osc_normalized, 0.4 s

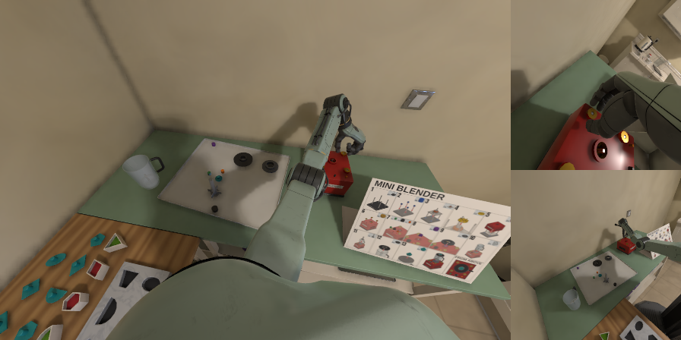R 424 -698 157, 0 0 -100, -60 -80 0, 31, tips 19 31 148, 31 82 150, 8 81 150, -14 48 79. Base. Head -29 49. Camera 99 -38 713, 57 -31 -76, -48 -88 0

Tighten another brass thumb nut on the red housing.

[0.034, 0.046, 0.056, -0.001, 0.002, 0.680, 0.45, 0.000, 0.000, 0.000, 0.000, 0.000, 0.000, 0.000, 0.000, 0.000, 0.000, 0.000, 0.000, 0.000, 0.000, 0.000, 0.000, 0.000]
